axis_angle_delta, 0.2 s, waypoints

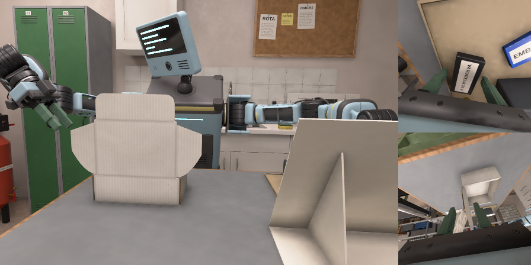R 627 -272 212, 2 65 -76, -100 2 -1, 41. L 546 567 30, -19 6 -98, -34 -94 1, 79. Base. Camera 1279 123 300, -99 -5 -15, -5 100 2

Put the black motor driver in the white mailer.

right position: 0.0 0.0 0.0
left position: 0.0 0.0 -0.8
base: 0.0 0.0 0.0
